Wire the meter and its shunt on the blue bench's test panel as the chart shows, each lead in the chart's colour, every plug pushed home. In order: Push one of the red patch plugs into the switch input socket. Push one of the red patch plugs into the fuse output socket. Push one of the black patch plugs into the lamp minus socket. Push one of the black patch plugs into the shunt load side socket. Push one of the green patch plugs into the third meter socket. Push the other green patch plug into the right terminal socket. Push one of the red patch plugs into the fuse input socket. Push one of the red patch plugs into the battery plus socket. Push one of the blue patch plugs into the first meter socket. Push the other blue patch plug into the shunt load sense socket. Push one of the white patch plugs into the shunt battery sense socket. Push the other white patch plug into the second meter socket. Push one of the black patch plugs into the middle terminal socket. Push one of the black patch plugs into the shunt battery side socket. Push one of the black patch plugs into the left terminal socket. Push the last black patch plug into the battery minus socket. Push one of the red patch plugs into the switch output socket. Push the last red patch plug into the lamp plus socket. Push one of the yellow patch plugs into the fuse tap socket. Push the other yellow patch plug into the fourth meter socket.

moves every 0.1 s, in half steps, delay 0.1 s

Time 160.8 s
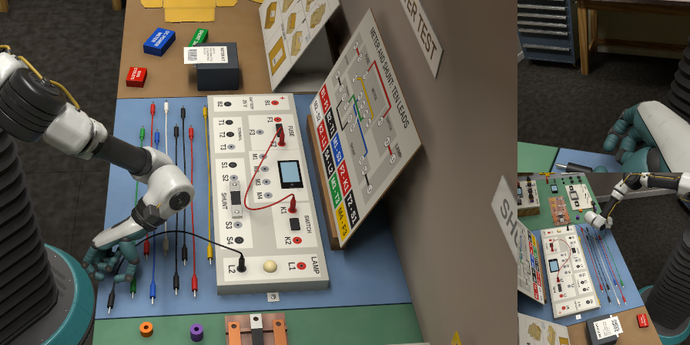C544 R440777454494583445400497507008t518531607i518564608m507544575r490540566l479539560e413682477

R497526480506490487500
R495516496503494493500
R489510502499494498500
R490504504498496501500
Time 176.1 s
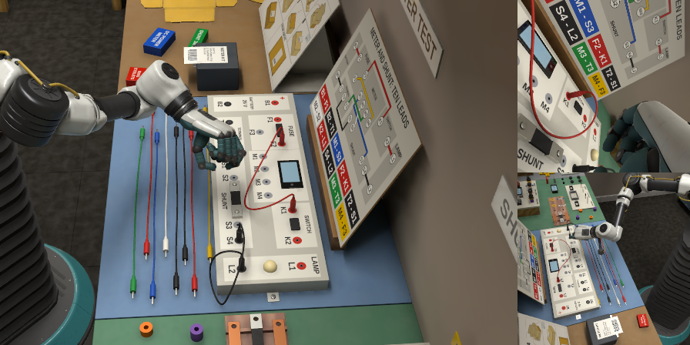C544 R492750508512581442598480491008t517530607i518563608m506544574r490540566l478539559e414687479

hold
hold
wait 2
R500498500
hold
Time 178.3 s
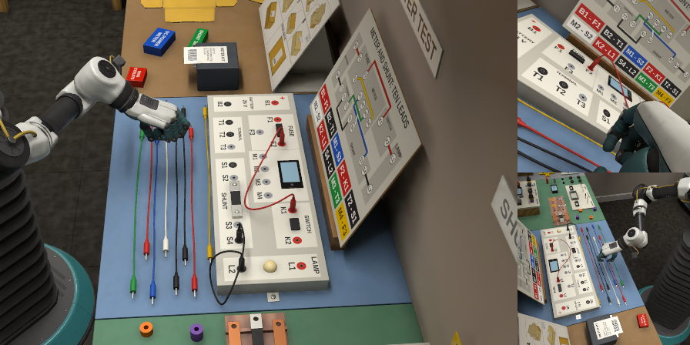C544 R460763547519598500598481497008t517530607i518563608m506544574r490540566l478539559e393709476

R441534553538486505500
R441536549539486506500
R442536548539488506500
R448534542535488504500
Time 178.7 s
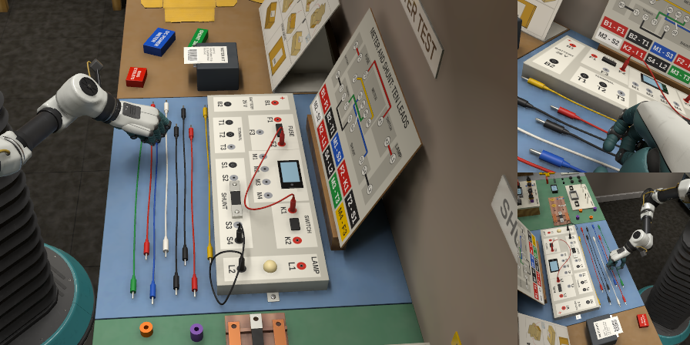C544 R449770557515595527599484501008t517530607i518563608m506544574r490540566l479539559e379717475

R457528536530490503500
R468522527523492502500
R479514520515494502500
R490506511508496502500
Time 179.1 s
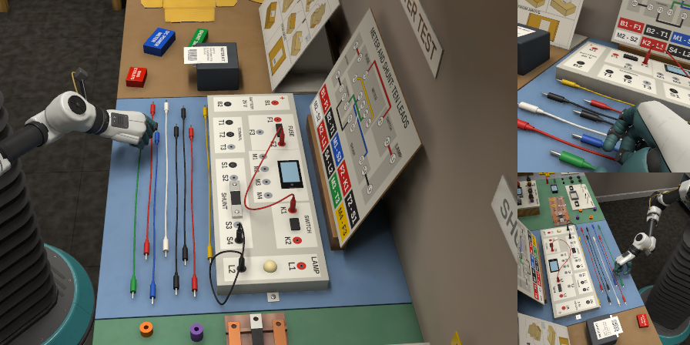C544 R440775564511589545599486504008t517530607i518563608m506544574r490540566l478539559e366722477

hold
hold
R499498503
hold
R500500504
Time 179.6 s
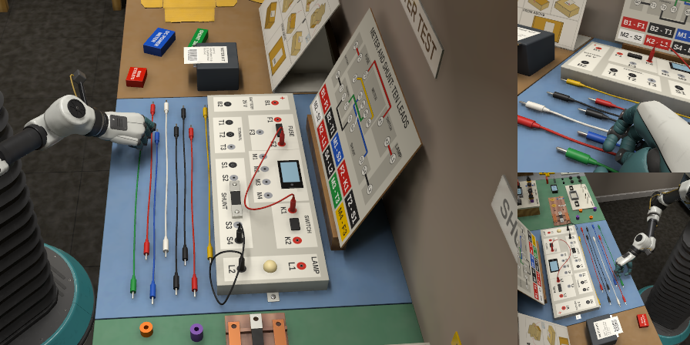C544 R440776565510588547599486505008t517530607i518563608m506544574r490540566l479539559e365722476

R501500506
hold
hold
hold
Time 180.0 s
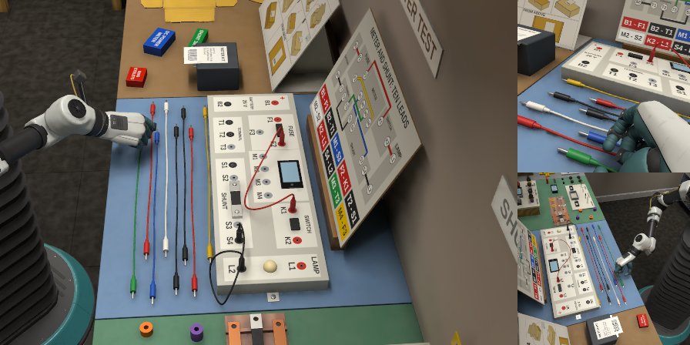C544 R440776565510588547599486505008t517530607i518563608m506544574r490540566l478539559e365723477

R507514522501498502500
R514528541501494502500
R514532541
R506526525501496502500
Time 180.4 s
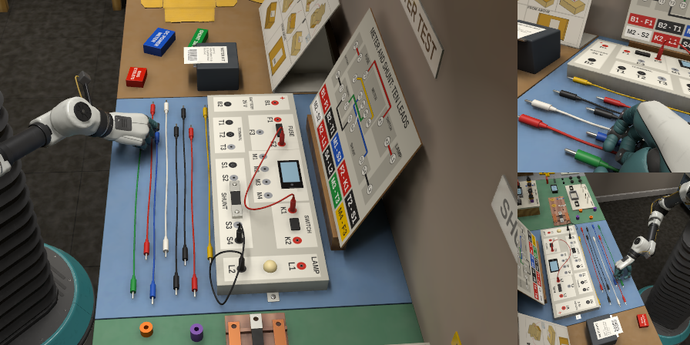C544 R441780569508587548599487507008t517530607i518563608m506544574r490540566l479539559e363728482

R494520509507498512500
R485514502513498520500
R486508500509500518500
R493506500504500510500t500499500
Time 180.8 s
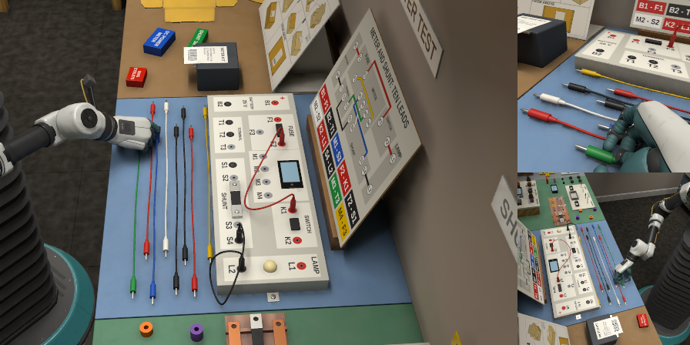C544 R440783571500585553600495508006t518532606i518563608m506544574r490540566l478539559e363730485

hold
Rt499497501
Ri499500500
Rt498496502
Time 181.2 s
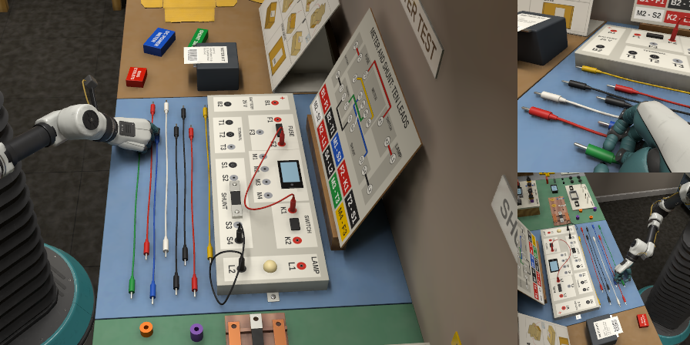C544 R440784571498584554600497508006t518532605i518564608m506544574r490540566l479539559e364730484

Rm500499500
R498502501t499502501i501495500
hold
Rt499503501i500495500
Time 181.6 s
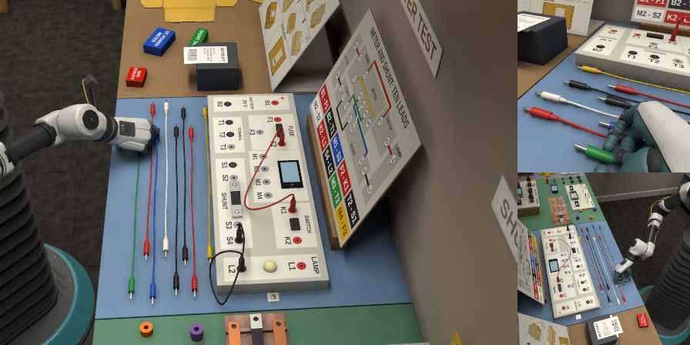C544 R439784571498584554600497508005t518532606i518562608m506543574r490540566l478539559e364730484

Ri500495500m500501500
Rt499503501i500495500
Rt499503500i500499499
Rt500502499i501496498
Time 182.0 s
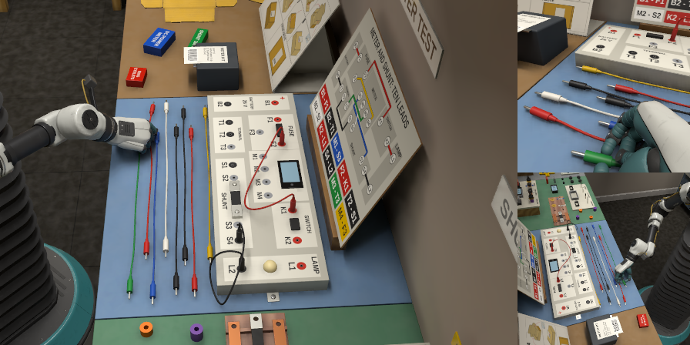C544 R439783571498584554600497508002t518534607i518558609m506544574r490540566l478539559e364729484

Rt500505497i502493496m500500497r500500498l501501498
Rt500509495i502489494r500500497
Rm500500497l501500497
Ri501491495m500500497r500500497l500500497
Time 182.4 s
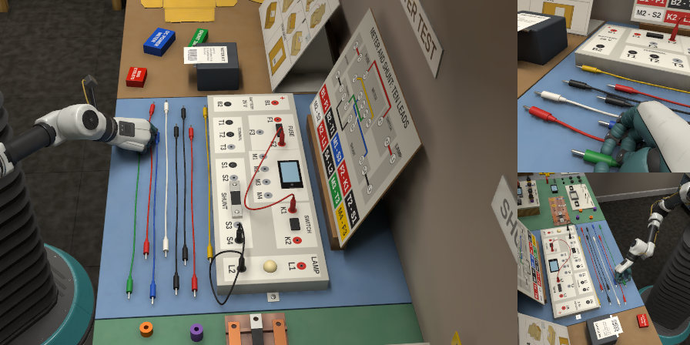C544 R439784571498584554600497508000t519535606i519556607m506544571r490541564l479540558e364730484

Rm500500497r500500497
R498500501m500500497l500500498
R498494501m500500497r500500497l501501498
R501484502
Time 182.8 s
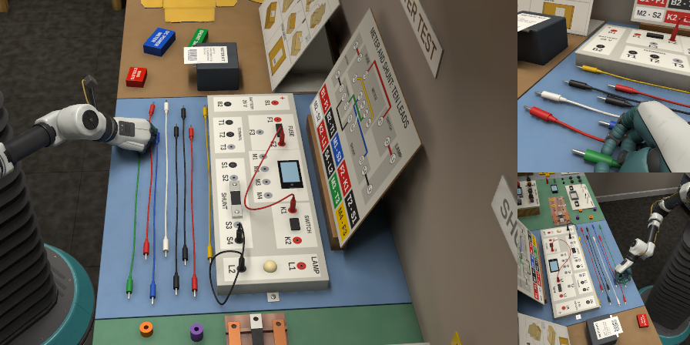C544 R439784571498584553600497508000t518535606i519556607m506544568r490540560l479539555e363730484

R501474502t500508497i501492497m500500497r500501497l500501498
R499470503t500505498i501495498m500500497l500500498
R498470504t500504498i501496498r499501498l500501498
R498472504m500501499r499501499l500501499
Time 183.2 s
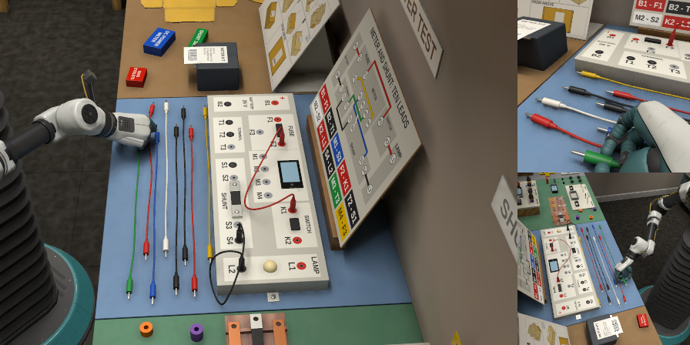C544 R439779571498585553600497508000t518535606i519556608m507544564r491541557l479540552e365727482

R499482503
Rr500501500
hold
hold
R516486499492500498500i501495498
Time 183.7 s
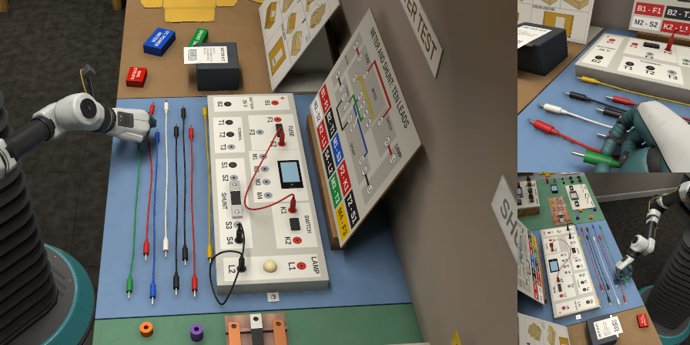C544 R439777571498585553600497508001t518534606i519556608m506545564r490542557l478541551e367725480

R537472496483498496500t500508496i501492496
R559452492474498493500t501509496
R573442488468498490500i502491496r500501499
R579434486462500488500m500500499
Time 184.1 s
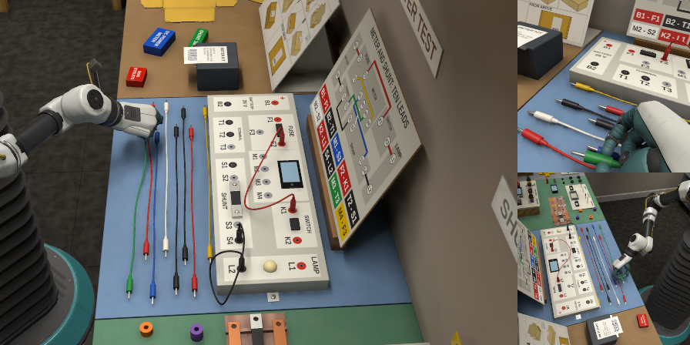C544 R445772569500589545599496509001t518534606i519556608m507545564r490542557l478541551e376722479

R578432485461500487500
R577434480462500488500t501510495i500491495
R580436476462498488500
R584440469462498488500t501509495i500492495
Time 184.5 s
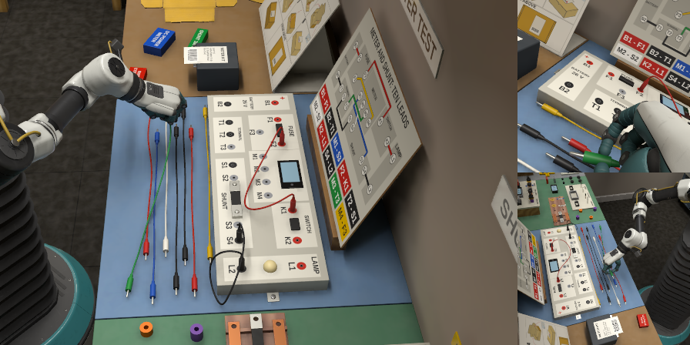C544 R461760565507597522599490512001t518534607i520555608m507545563r490543556l478542551e396712479

R587446462465498489500
R588456457467498492500t501511494i502490494
R588462452470498493500t501510495i502491495l500500499
R585470447470496493500t501511494i502490494
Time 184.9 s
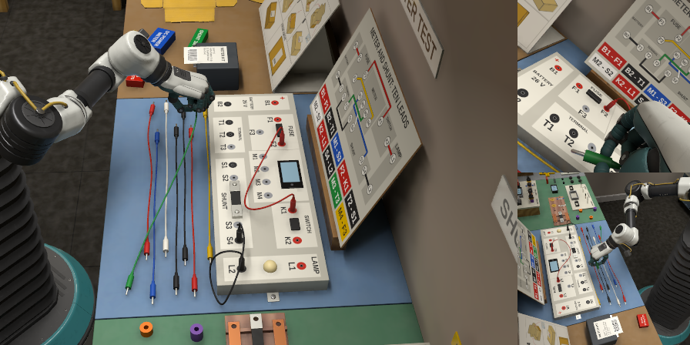C544 R479750557514599498598487516001t518535606i519555608m507545563r490543556l478542551e410699482

R584476443471496492500t501513493i502489493
R584486438472496494500t502515492i503487492
R582496435474496495500t502517490i503485490
R578510433474494495500t502518489i501484489
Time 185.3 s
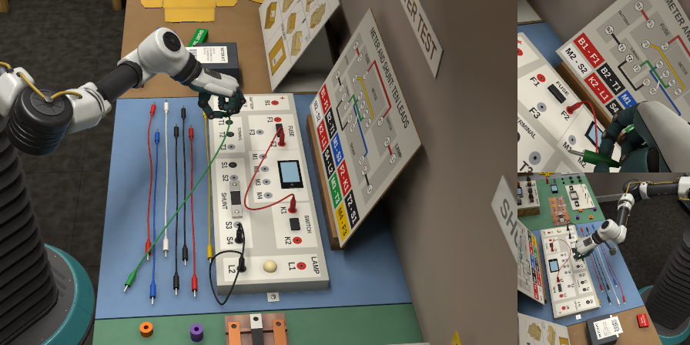C544 R496746544518596480597486521000t518535607i521555608m507545563r490543556l478542550e414697485

R574524433476494496500t502518489
R568542434476492496500i504483488
R560556437476492496500
R547564447477492498500
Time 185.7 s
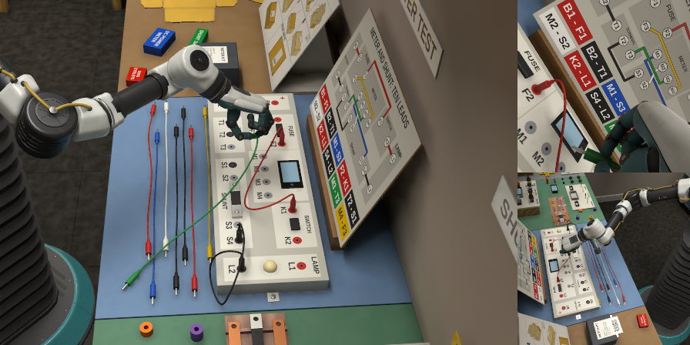C544 R512750530521591465596489527000t518535606i519555608m507545563r490543556l478542550e413707492

R533562458480492498500
R521552473483492499500
R510538482488492500500
R504528491494496499500t502517491i503485490
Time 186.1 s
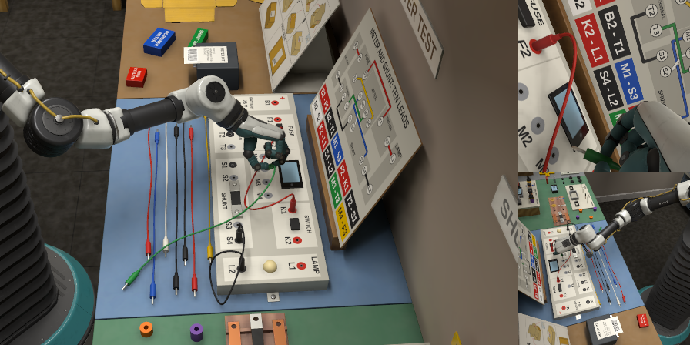C544 R520762521523586454594493534000t518535606i519555608m507545563r490543556l478542550e413716502

R500526493t501512494i502489493m500501499r499500499l500501500
R500522496t501508496i502492495
R500514493
R500506496
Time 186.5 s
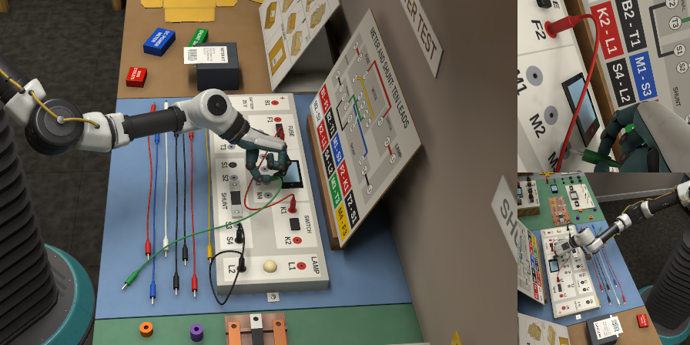C544 R521768519524584452593493535001t518535607i522555608m507546562r490543555l478542550e412718505

Rm500499501
hold
hold
hold
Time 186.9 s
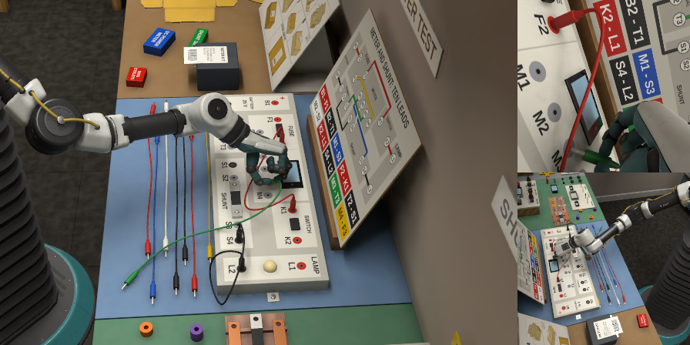C544 R521769518524585452593493536000t518535607i520555608m507545562r489543555l478542550e412719505

hold
R497496499
R496496498
hold
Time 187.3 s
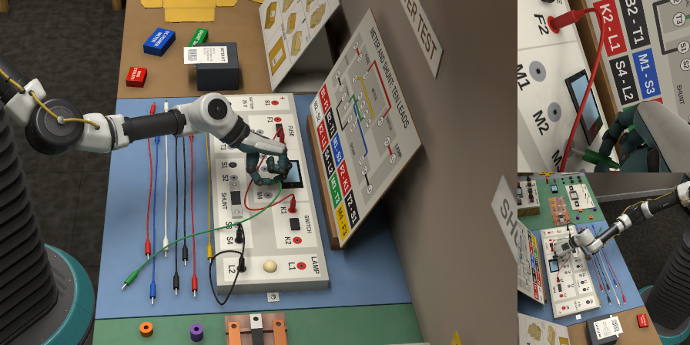C544 R521769518524585452593493535000t518535607i520555608m507545563r489543555l478542550e412718505

R497496499
hold
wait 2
R496494505485500495500
R495492510474498493500
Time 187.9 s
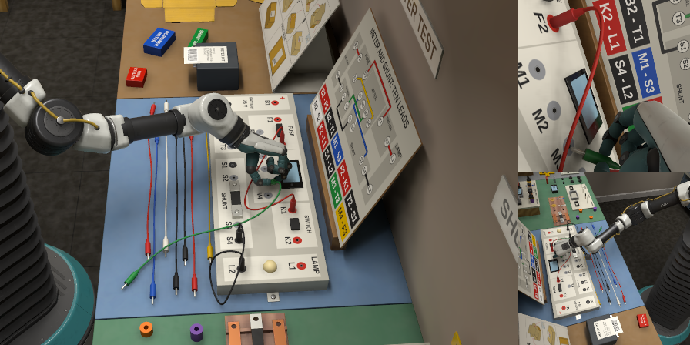C544 R521769518524585452593493535000t518535607i520555608m507545563r489543555l478542550e412718505

R495496510477498493500t502510495i500491495
R495500508t503512494i501489494
R495502503t503514492i502488492
R496500505t502510495i502492495
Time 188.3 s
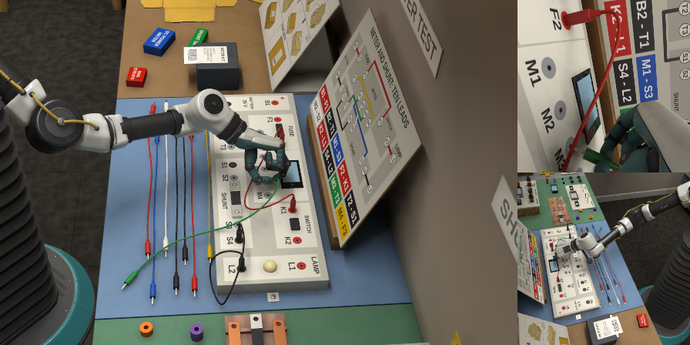C544 R521768519528577442593494537000t518535606i519555608m507545563r489543555l478542550e411721509

R495498508499500498500t501509496
R493496511t502511495i502491495
R492494514496498498500t502513493i502489493
R492492514496496498500t502511494i501490494
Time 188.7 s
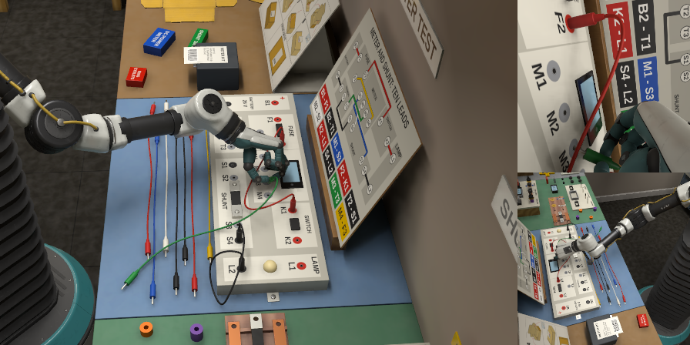C544 R520768520529576442593494537000t518535606i520555608m507545563r489543555l478542550e410722509

R492494517496496498500t502513493i502489493
R491494520496496498500t503515492i503487492
R491496520496496498500t503516491i503486491
R492500517t503518489i504484489
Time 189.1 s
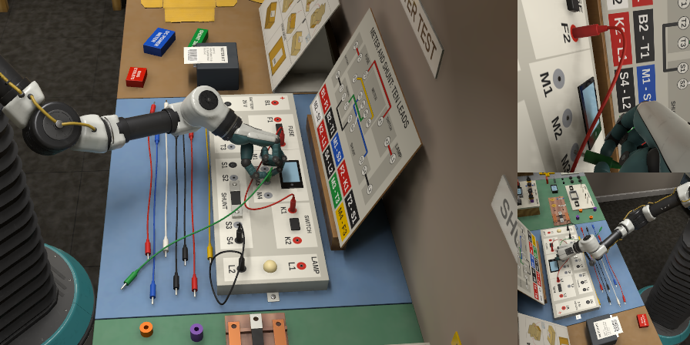C544 R519768522531574441592493540000t518535606i519556608m507545563r489543555l478542550e409723509

R494500513499498498500t503519489i504483488
R496500509
R496500505t502520488i504482487
hold
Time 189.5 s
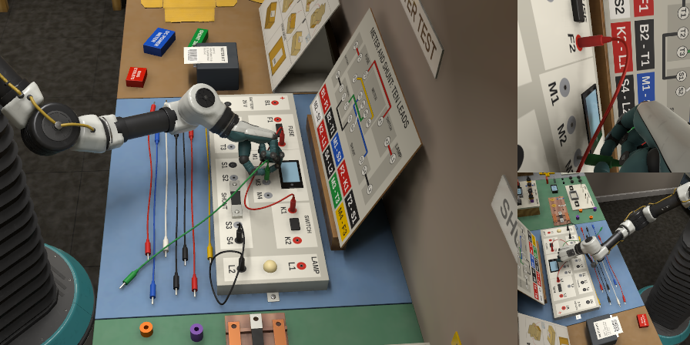C544 R518768525533573440591493541000t518535607i518556609m507545563r489543555l478542550e408724510

hold
hold
R498498501
hold
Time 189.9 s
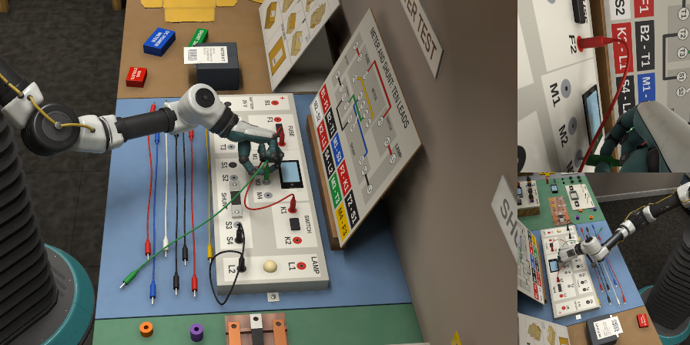C544 R518768525533573440591493541000t517535607i519556609m507545563r489543555l478542550e408724510

hold
hold
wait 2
R497500502501500497500
R497504502503500493500t504526482i506475480r500500501l501499501
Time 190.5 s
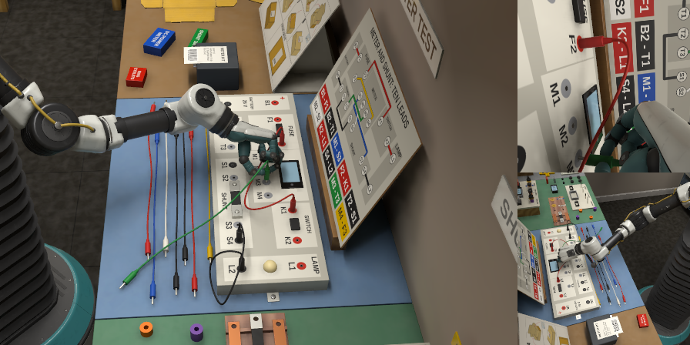C544 R518768525533573440591493541000t517535607i519556609m507545563r489543555l478542550e408724510

R494506501504500491500t505529479i507474477
R496508500504498491500t505529478i507473476
R496508500504496491500
R496512500505492490500i507472475
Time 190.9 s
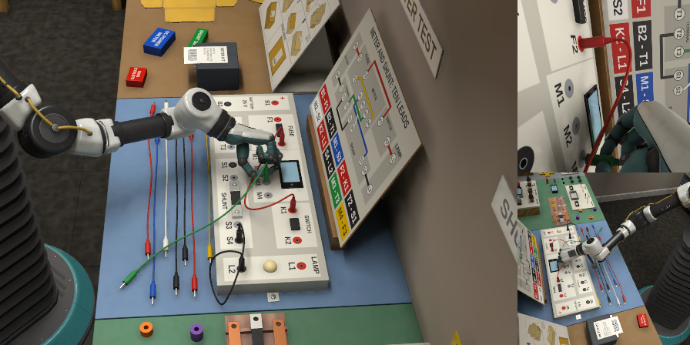C544 R518769525537573442590487541000t516536607i518556609m507545563r489543556l478541551e407725508

R496516500505480492500t506529477
R497520499504470495500
R497522499503466498500
R497520499502464499500
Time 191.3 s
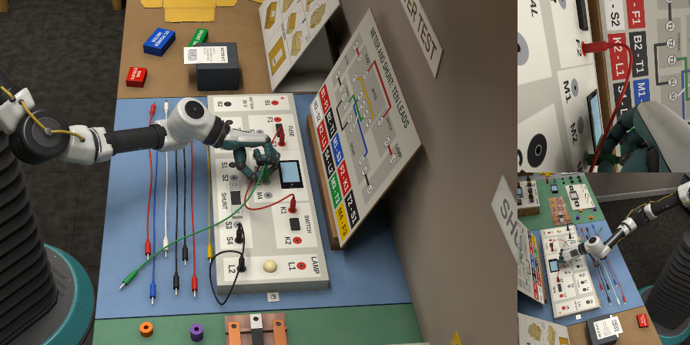C544 R518770525547572449584481551000t515537606i518558610m507545563r489543556l478541551e404724503

R497518499500466500500t507527480r500500499
R498518501501470502500
R498518501501480502500
hold
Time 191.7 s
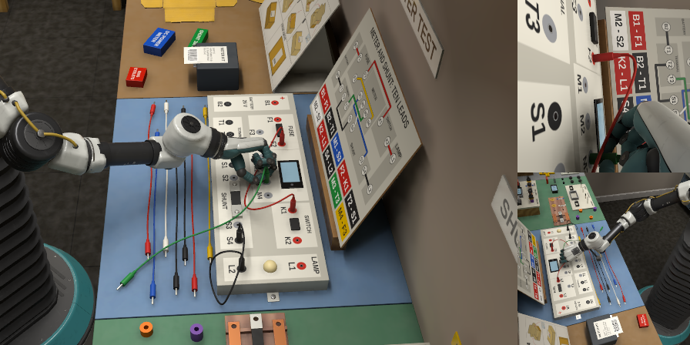C544 R518771525558571461570480568000t514539604i518559610m507545563r490543556l478541551e404720496

R499516503
hold
hold
hold
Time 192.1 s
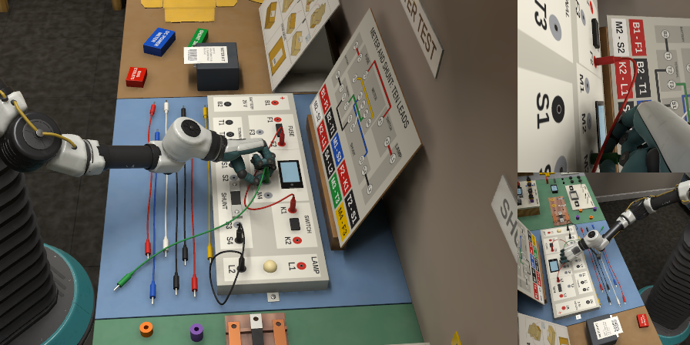C544 R518772525560572464567480571000t514539604i518559610m507545563r490543556l478541551e404719495

hold
hold
hold
R498508501t508525483i508470475
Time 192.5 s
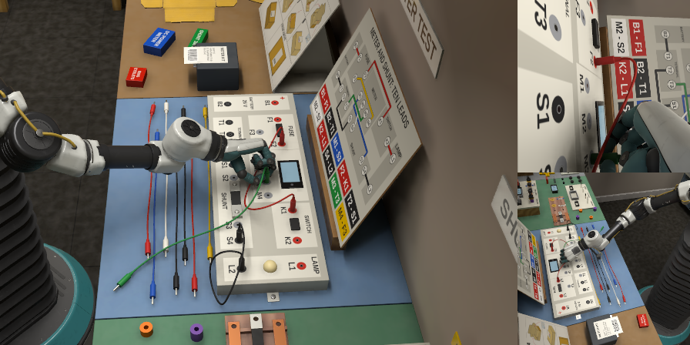C544 R518772525560572464567480571000t514539604i518559610m507545563r490543556l478541551e404719495

R498500501t507517490i506477483m500500503r500499502l500500501
R495498503t505502499i502492493m500498507r500498506l501498506
R491494508t504493503i500503497m500499507r500499506l501498507
R483484515t504491504i500505498m500500505r500499505
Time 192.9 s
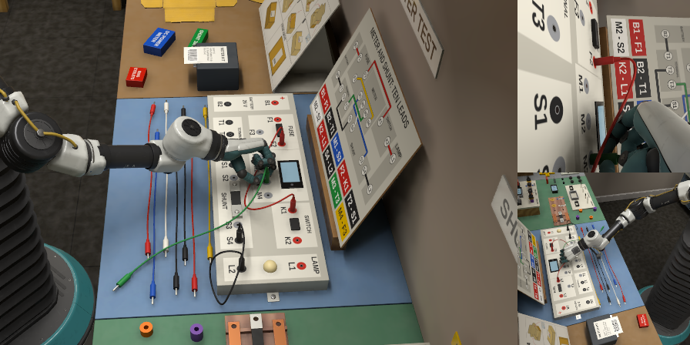C544 R518771525559572464567480571000t514538604i518559610m507544566r490542558l478541553e404718493

R477466519t502491503i499505498m500500504r500500503l500500504
R476444522t500496500i499503500r500500503l500500502
R478434518498500501500t500500499m500500504
R485446507492498510500i500499501r500500502
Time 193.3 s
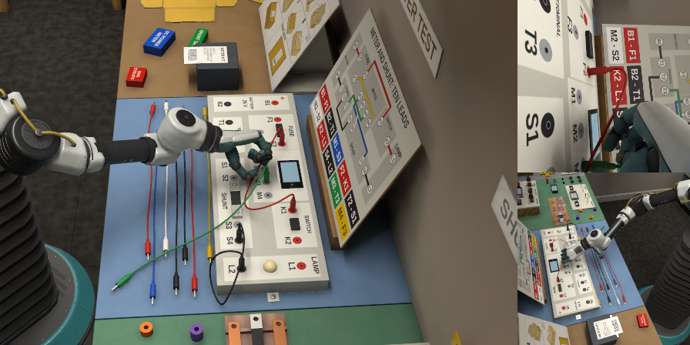C544 R514766528559572464567480571010t518529607i518564607m507543572r490541564l478539559e404714488

R494466494486494518500r500499501
R496480490482492528500
R495480489481492530500r500499501
R494476490480492532500
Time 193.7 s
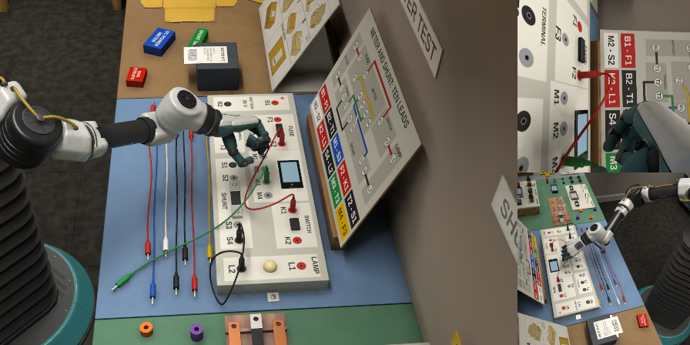C544 R512759527553575460567493574008t518530607i518563608m507544574r490540566l478539559e408703483

R494472490479492534500
R491470489482492535500
R488468489482490535500
R486468485483488534500
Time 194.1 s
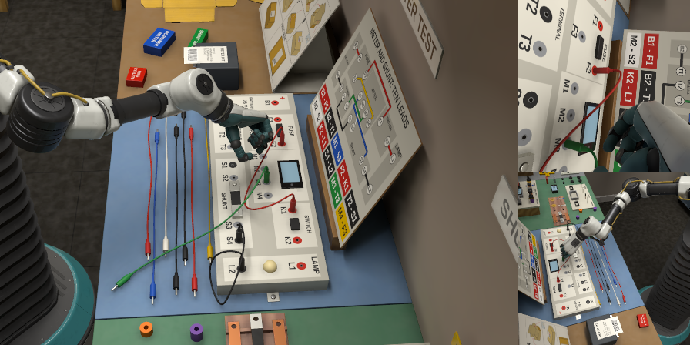C544 R511755525538579452561518577008t518530607i518563608m507544574r490540566l478539559e415693484

R482470483484486536500
R478474480486486535500
R475478478487484536500
R474480476489484535500
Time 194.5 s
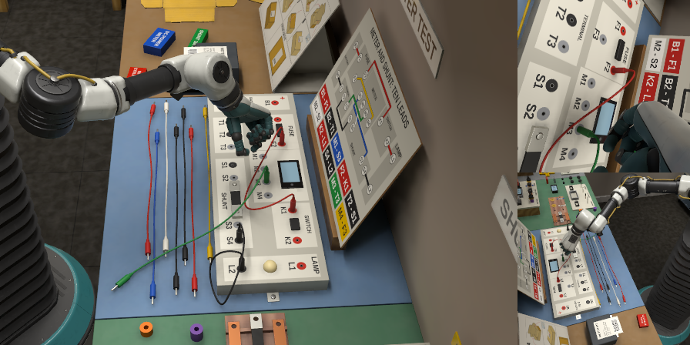C544 R508750521524580446547539579008t518530607i518563608m507544574r490540566l478539559e419687486

R471484473489484535500
R469486472489482535500
R468484471489482535500
R468482471491482534500
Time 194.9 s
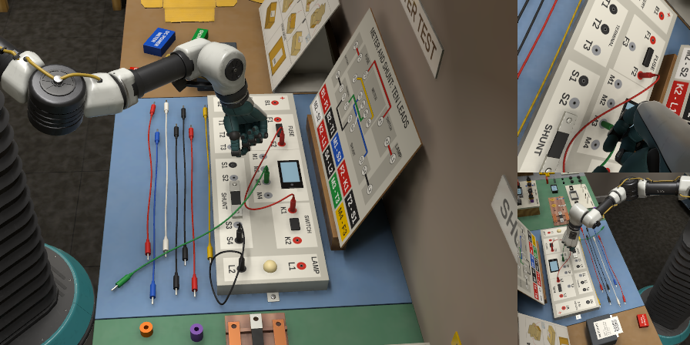C544 R503747516512580442527554580008t518530607i518563608m507544574r490540566l478539559e421689490

R467484469491482534500
R468484471491484531500
R468488475494486528500
R474488481496490519500
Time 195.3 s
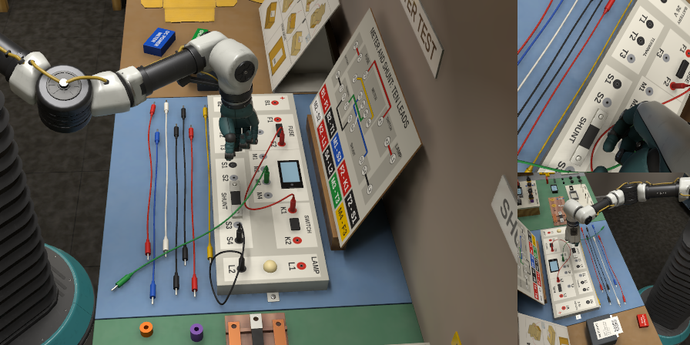C544 R497745510501578438504562578008t518530607i518563608m507544574r490540566l478539559e423693495

R481492488497492514500
R489492493
hold
hold
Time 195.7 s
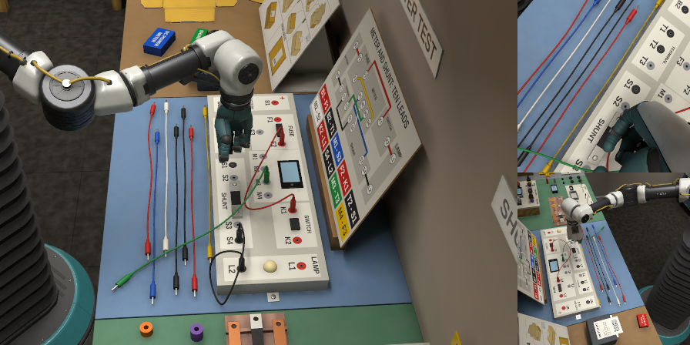C544 R493744507496577436492564577008t518530607i518563608m507544574r490540566l478539559e424694497

hold
hold
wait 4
B500498505
B500492519
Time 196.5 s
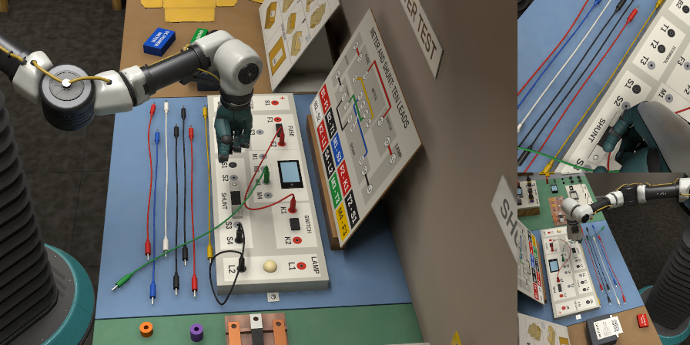C544 R493743507497577436493564577008t518530607i518563608m507544574r490540566l478539559e424693496

B500485537
B500480550
R502502499 B500478552
B499482543
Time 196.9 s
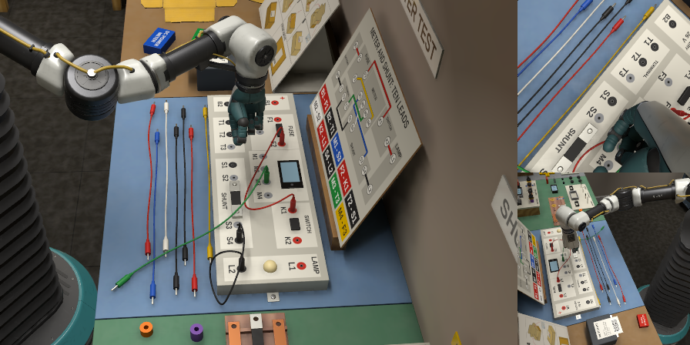C544 R504743523504577436484564575008t518530607i518563608m507544574r490540566l478539559e434694503

B499489526
hold
hold
hold
